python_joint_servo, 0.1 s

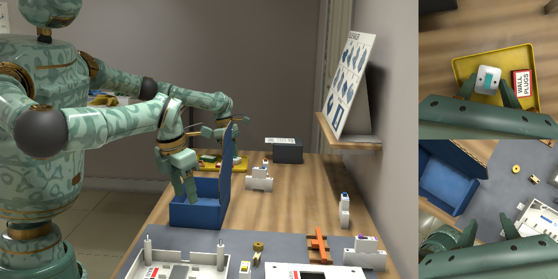R joints 92 51 -87 112 105 -89 45, 506 -193 131, 19 18 -97, 67 -74 -1, 50. L joints 63 60 -59 70 102 -81 5, 569 472 23, 22 -11 -97, -41 -91 1, 51. Torso joints 271. Base. Camera 679 -1213 533, -11 96 -25, 99 12 1
right.servo_j([1.611, 0.897, -1.519, 1.959, 1.840, -1.546, 0.794])
right.gripper.move(0.050)
left.servo_j([1.103, 1.040, -1.031, 1.222, 1.780, -1.416, 0.079])
left.gripper.move(0.051)
torso.move(0.271)
base.move(0.000, 0.000, 0.000)

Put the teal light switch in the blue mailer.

left.servo_j([1.101, 1.042, -1.031, 1.226, 1.779, -1.414, 0.081])
left.gripper.move(0.048)
base.move(0.000, 0.000, -0.001)
